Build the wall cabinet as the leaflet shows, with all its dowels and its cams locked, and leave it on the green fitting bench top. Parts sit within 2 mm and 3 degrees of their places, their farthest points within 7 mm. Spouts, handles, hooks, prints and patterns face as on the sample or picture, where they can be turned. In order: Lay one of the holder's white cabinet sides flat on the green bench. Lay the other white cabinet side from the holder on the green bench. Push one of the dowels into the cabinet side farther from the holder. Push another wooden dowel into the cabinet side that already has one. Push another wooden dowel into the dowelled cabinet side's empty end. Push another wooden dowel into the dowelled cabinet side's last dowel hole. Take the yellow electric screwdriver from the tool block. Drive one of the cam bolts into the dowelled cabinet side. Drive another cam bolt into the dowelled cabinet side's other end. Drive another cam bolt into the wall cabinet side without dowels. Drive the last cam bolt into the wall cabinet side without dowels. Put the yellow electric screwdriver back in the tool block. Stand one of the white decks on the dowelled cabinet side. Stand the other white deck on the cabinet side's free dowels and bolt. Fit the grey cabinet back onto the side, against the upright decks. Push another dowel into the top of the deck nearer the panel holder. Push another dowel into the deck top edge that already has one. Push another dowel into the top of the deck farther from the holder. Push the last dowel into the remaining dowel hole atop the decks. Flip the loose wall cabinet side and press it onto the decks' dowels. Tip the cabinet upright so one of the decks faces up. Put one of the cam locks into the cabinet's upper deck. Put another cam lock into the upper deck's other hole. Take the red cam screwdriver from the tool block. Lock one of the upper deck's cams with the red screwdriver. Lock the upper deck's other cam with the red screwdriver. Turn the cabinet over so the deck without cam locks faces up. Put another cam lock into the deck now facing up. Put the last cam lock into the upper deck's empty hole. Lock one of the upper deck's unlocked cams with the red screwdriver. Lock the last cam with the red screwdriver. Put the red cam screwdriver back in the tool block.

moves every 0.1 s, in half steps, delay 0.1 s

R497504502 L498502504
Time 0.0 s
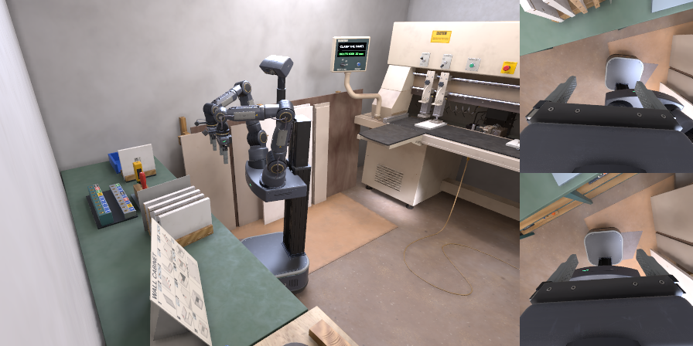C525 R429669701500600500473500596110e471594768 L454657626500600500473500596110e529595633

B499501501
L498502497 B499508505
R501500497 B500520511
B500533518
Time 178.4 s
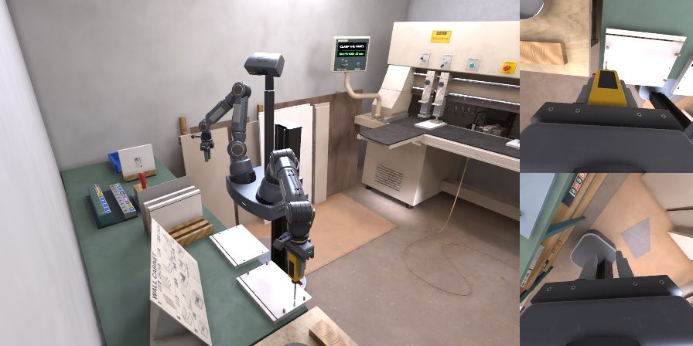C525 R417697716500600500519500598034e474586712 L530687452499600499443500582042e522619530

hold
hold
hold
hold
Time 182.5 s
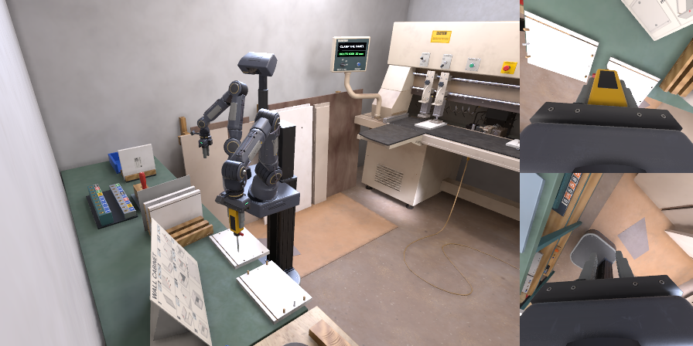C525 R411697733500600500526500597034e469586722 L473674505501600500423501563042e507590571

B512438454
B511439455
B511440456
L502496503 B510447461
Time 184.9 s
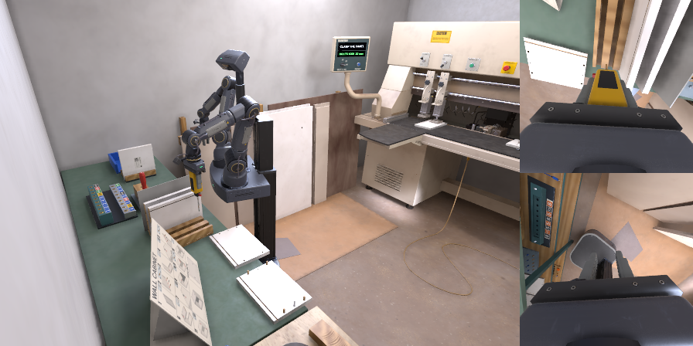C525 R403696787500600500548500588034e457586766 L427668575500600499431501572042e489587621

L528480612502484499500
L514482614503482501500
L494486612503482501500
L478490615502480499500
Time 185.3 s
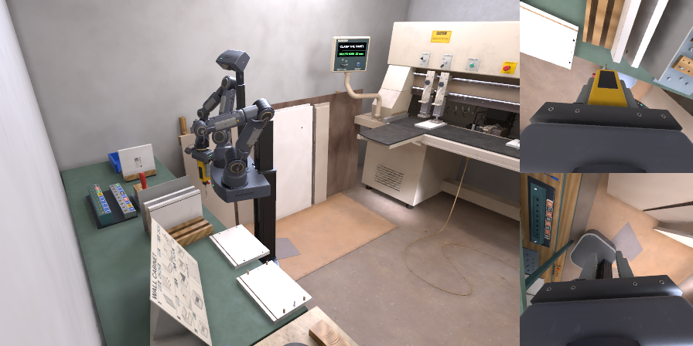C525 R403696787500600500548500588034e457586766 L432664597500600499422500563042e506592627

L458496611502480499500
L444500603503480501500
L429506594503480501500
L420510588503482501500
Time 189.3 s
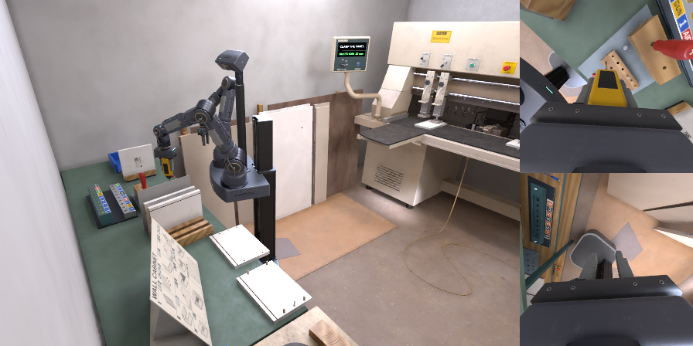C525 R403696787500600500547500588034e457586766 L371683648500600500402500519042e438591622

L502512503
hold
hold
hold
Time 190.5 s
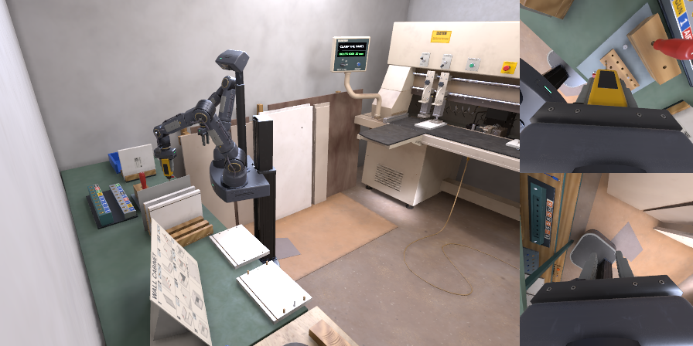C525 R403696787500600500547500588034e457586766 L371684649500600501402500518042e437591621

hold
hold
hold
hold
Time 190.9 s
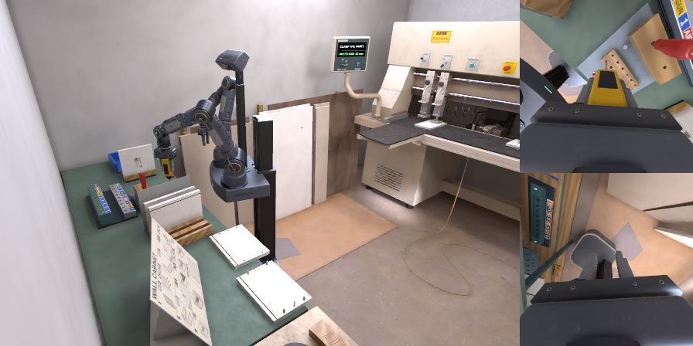C525 R403696787500600500547500588034e457586766 L371684649500600501402500518042e437591621

hold
L503496501
L503482501
L502468503
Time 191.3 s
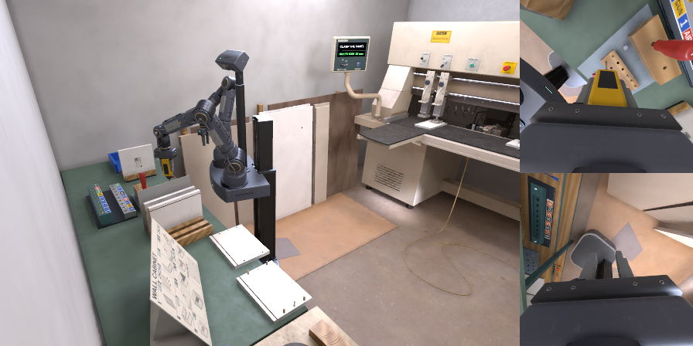C525 R403696787500600500547500588034e457586766 L371683648500600500402500518042e438591622

L503458505
L513442501500502500500
L526430496500504500500
L550434483500508500500
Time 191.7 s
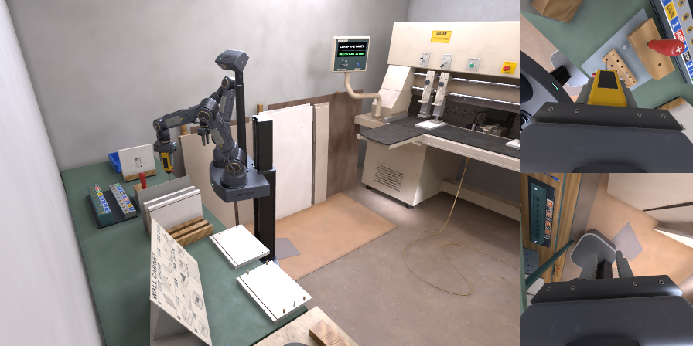C525 R403696787500600500547500588034e458586766 L373672648500600500402500519042e442589622

L575448469500510500500
L588460459500512500500
L589466454500514500500
L589470449500514500500
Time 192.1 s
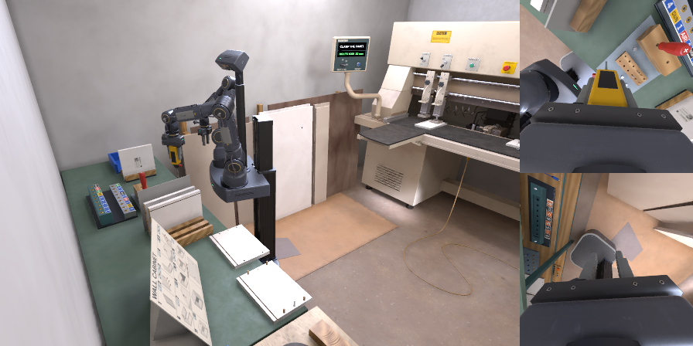C525 R403696787500600500547500588034e458586766 L389662640499600500404499527042e461586618

L587474443499512498500
L584480438499512498500
L582484435499512498500
L582488432499512498500
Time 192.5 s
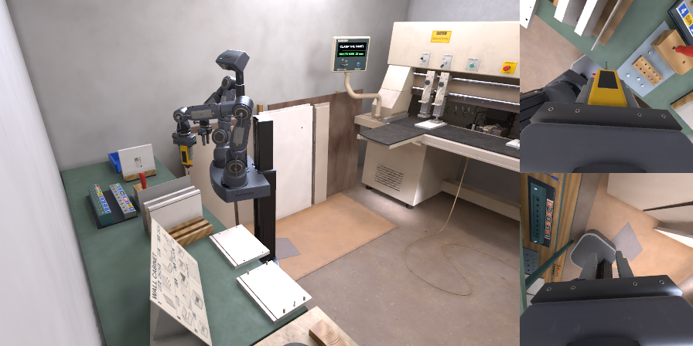C525 R403696787500600500548500588034e457586766 L407657626499600500407499537042e483587619

L580490429499512498500
L577494426498510501500
L574496426498510501500
L573498424499512498500
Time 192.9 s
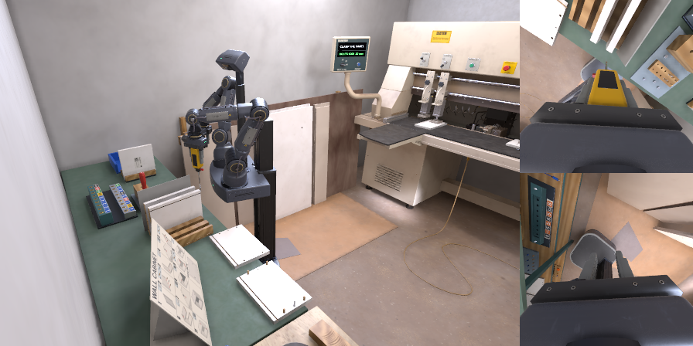C525 R403696787500600500547500588034e457586766 L424655610499600500410499544042e502591624

L572500422499512498500
L571502421499510498500
L571504418499510498500e497498502
L568508417499510498500
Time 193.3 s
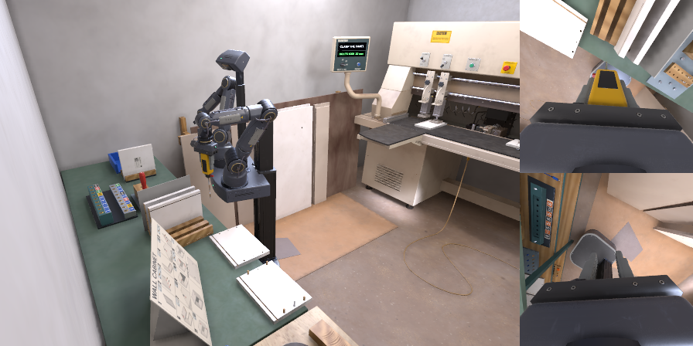C525 R403696788500600500547500588034e457586766 L439655592500600500414499552042e511594630

L566508416498510501500
L567510415498510501500
L566510416497512499500
L564512413499512498500
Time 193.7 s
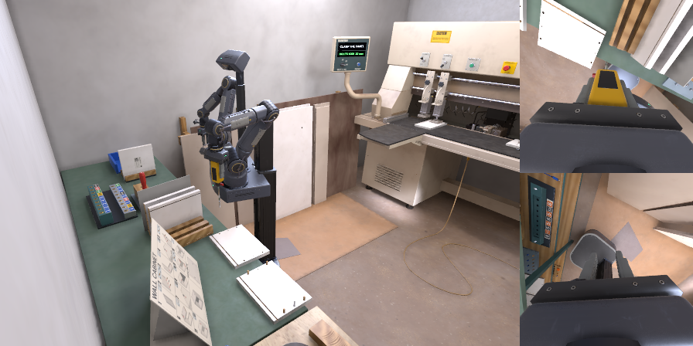C525 R403696788500600500547500588034e457586766 L453658574499600501419499558042e512595632

L562514414499510498500
L560516415499510498500
L558518423499510498500e411474447
L549516434500510500500e396474447
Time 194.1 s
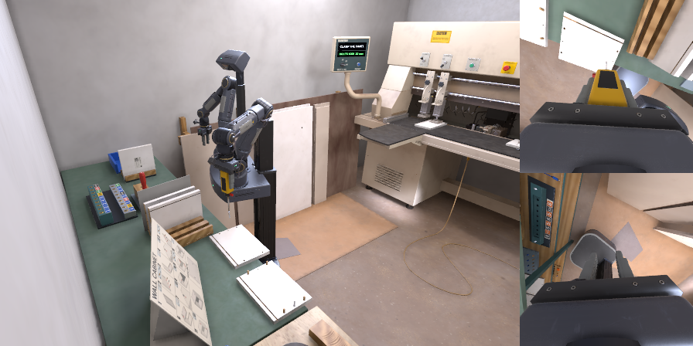C525 R403696788500600500547500588034e456586766 L465661555499600502424498565042e505591628

L540510451500508500500e367470453
L536504459497506499500e329470453
L530500458496506498500e309486443
L530510453497508499500e302514416
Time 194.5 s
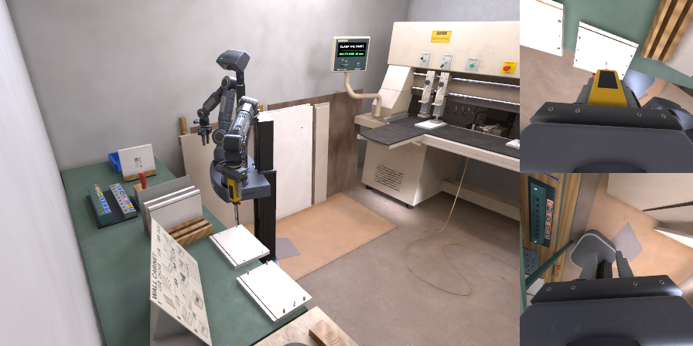C525 R403696788500600500547500588034e456586766 L474664542499600502428498569042e488587622

L527508448494508499500e333536406
L539514450496506498500
L549520434499508498500
L554524421500510500500
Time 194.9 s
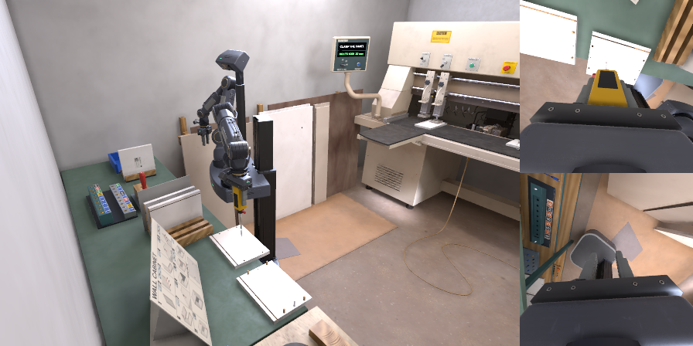C525 R403696788500600500547500588034e456586766 L480667529500600500432500573042e462590609

L553528415500512500500
L552528413500514500500
L548526418497514499500
L540526432497512499500
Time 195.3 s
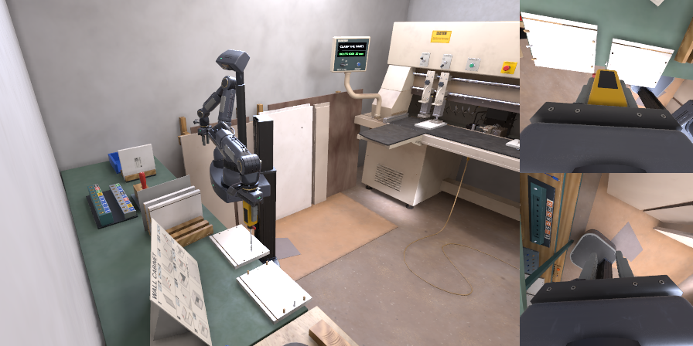C525 R403696787500600500548500588034e456586766 L492673509500600501439499580042e459607586

L526528455498508501500
L512528481498504501500
L503514498
hold
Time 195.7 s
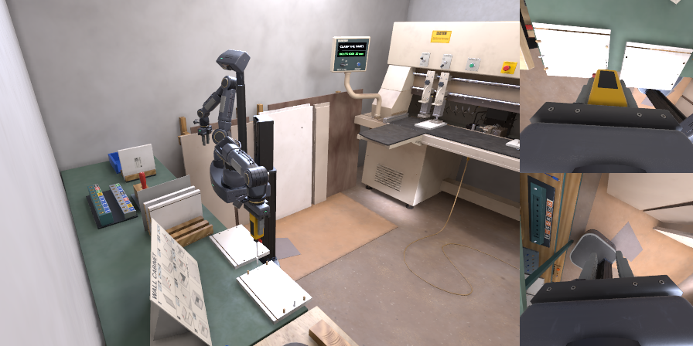C525 R403696787500600500547500588034e456586767 L497680499499600500444499583042e466620575

hold
hold
hold
hold
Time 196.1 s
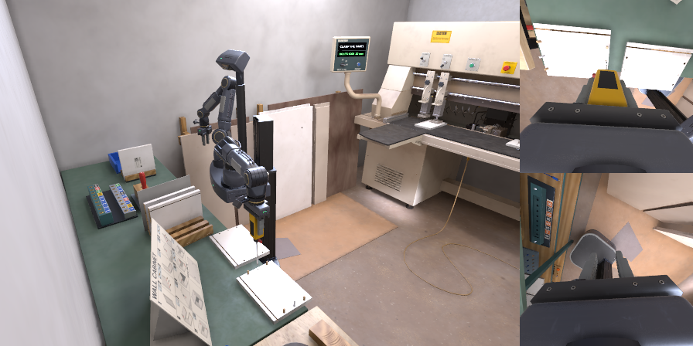C525 R403696788500600500547500588034e456586767 L497679499499600500444500583042e467620575

hold
hold
hold
hold
hold
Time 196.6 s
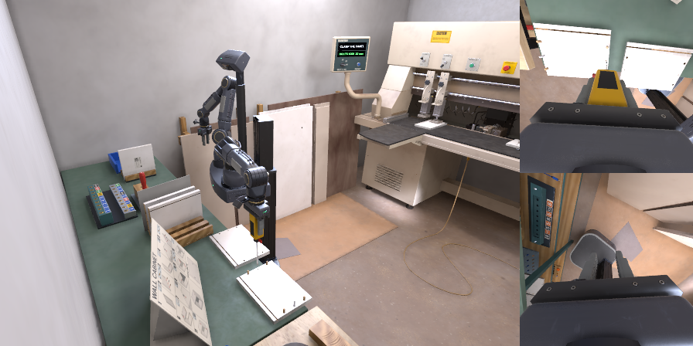C525 R403696787500600500547500588034e456586766 L497679499499600500444500583042e467620575

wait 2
L501508509
L501516509
L501520509
L501516506
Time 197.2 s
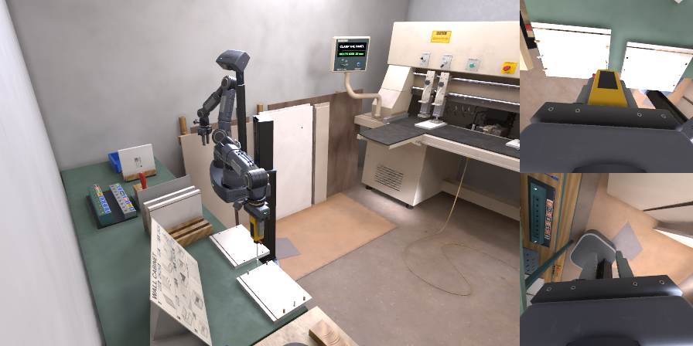C525 R403696787500600500547500588034e456586766 L497682499499600500444500583042e466620575

L501514506
L501510506
L500508507
L500506507
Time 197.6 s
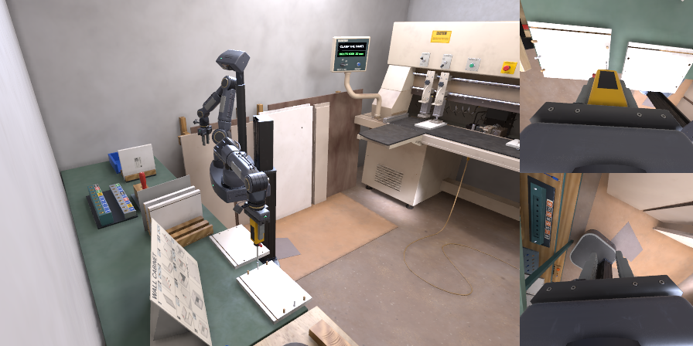C525 R403696787500600500547500588034e456586766 L497685499499600500444500583042e466621574

L500504507
hold
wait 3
L501504506
L501506506
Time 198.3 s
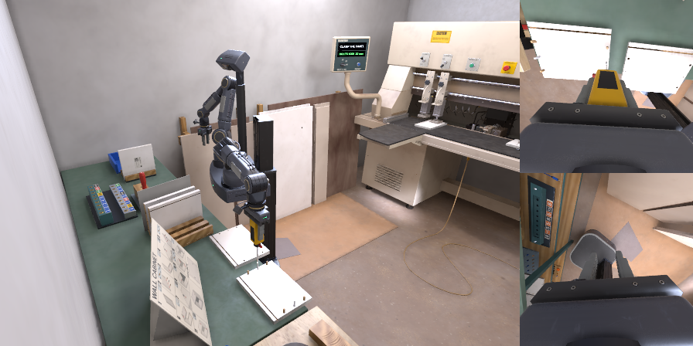C525 R403696788500600500547500588034e456586766 L497686499499600500444500583042e465621574

hold
R500504504
hold
hold
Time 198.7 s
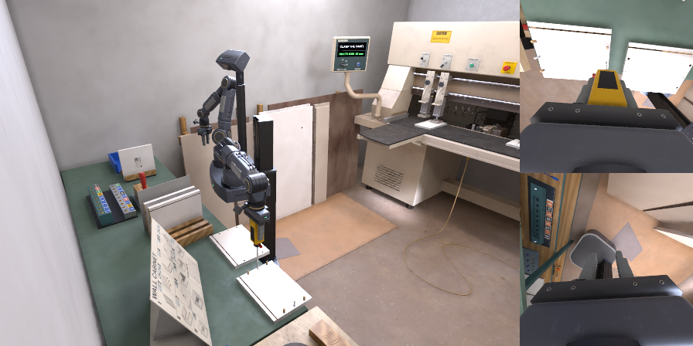C525 R403696788500600500547500588034e456586766 L497686499499600500443500582042e466621574

hold
hold
hold
L500508507
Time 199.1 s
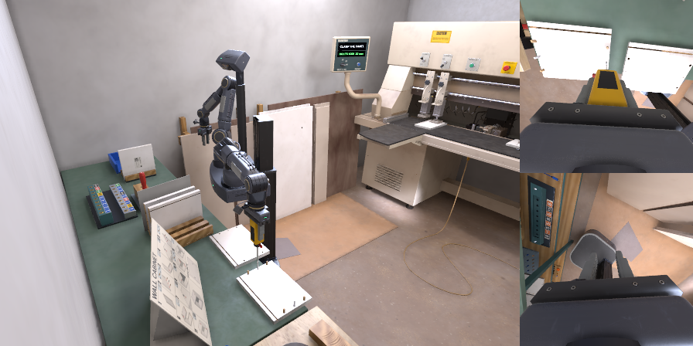C525 R403696788500600500547500588034e456586766 L497686499499600500443500582042e466621574

hold
L501510506
hold
hold
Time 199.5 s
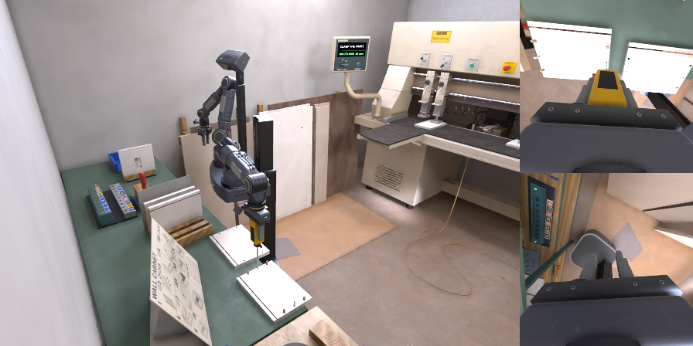C525 R403696788500600500547500588034e456586766 L497686499500600500443500582042e466621574

hold
L501510509e498538478
L500510507e496536479
Le502534480
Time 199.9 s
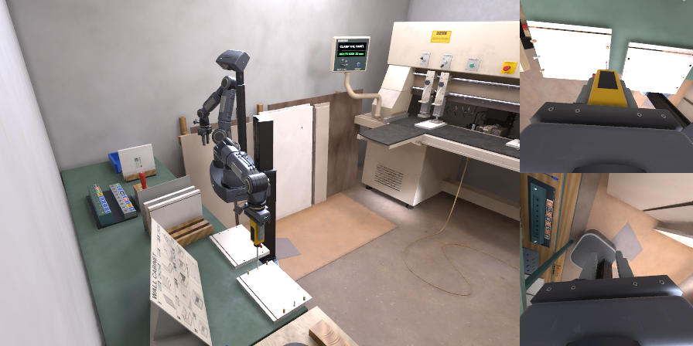C525 R403696788500600500547500588034e456586766 L497686499499600500443500582042e465622574

L499512506
hold
L501514506
hold
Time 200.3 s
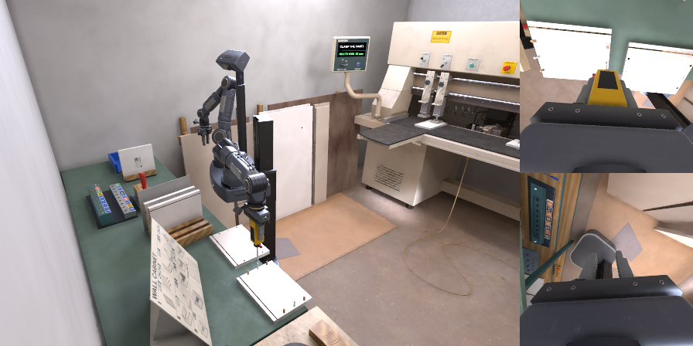C525 R403696788500600500547500588034e456586766 L497686499500600500443500582042e464622574

hold
L501516506
hold
hold
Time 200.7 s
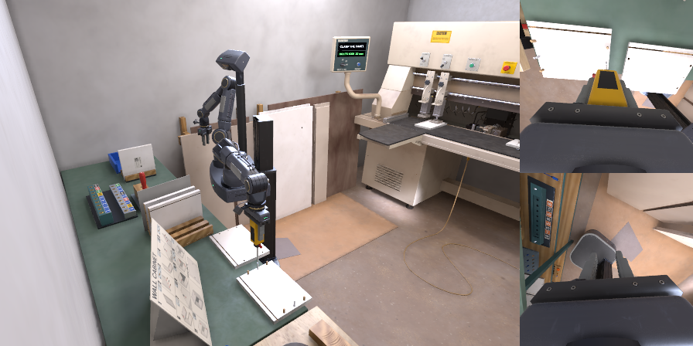C525 R403696788500600500547500588034e456586766 L497686499499600500443500582042e465622574

L499516506
L499518506
hold
L501518506
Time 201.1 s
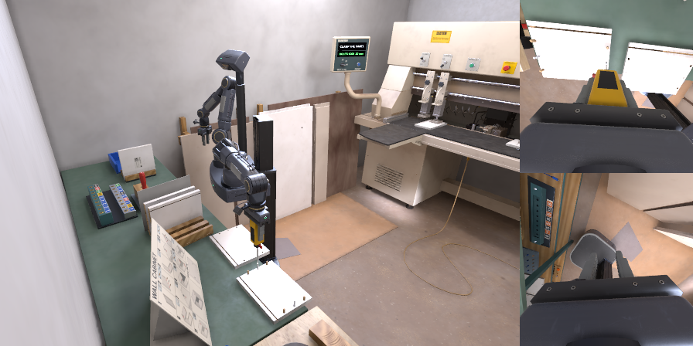C525 R403696788500600500547500588034e456586766 L497686499500600500443500582042e465622573

L501518506
L501520506
hold
hold
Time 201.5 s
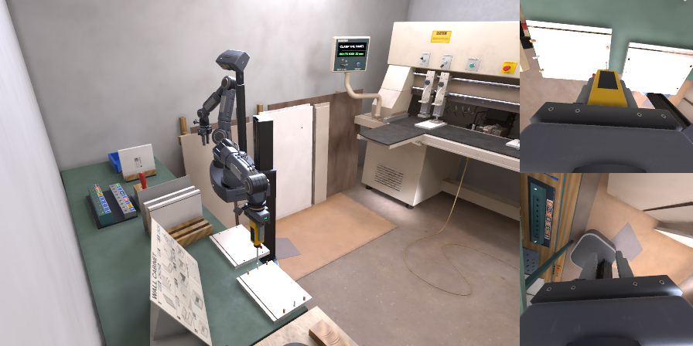C525 R403696788500600500547500588034e456586766 L497687499499600500443500582042e465622573

L500520504
hold
L500522507
hold
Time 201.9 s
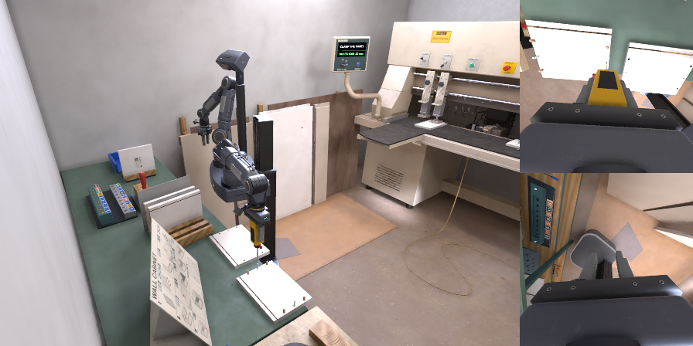C525 R403696788500600500547500588034e457586766 L497687499499600500443500582042e465623573

L500522504
L500522504
hold
L501524506
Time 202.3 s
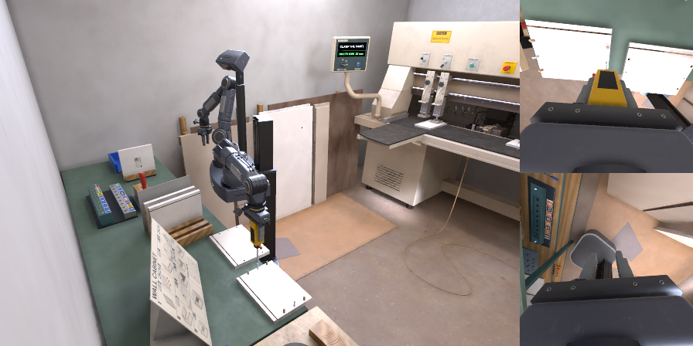C525 R403696788500600500547500588034e457586766 L497687499499600500443500582042e465623573

hold
hold
hold
hold
